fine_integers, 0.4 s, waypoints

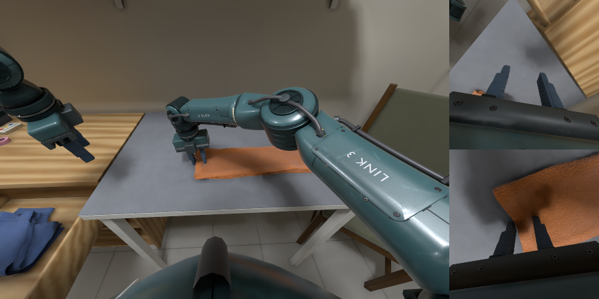R 530 68 188, 1 -15 -99, 0 -99 15, 30. L 429 331 343, 20 -1 -98, 80 58 16, 49. Base. Head -3 41. Camera 113 -5 605, 75 -4 -66, -5 -100 0
52991,6779,18776,29912,48,164,2999,42938,33135,34260,13629,26275,1275,4862,0,0,0,-521,7217

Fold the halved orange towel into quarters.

52980,6450,18581,29448,47,126,2152,42966,33153,34247,13629,26277,1269,4863,0,-1,0,-514,7218
